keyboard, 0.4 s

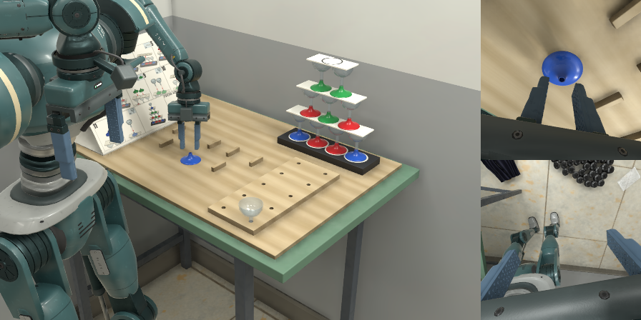R -220 391 756, 0 100 0, -37 0 -93, 110. L -154 745 1476, -2 98 -21, 99 -1 -12, 30. Base. Camera 807, -1 48 88, 100 1 0

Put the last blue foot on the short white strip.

L> d1 f16 x23
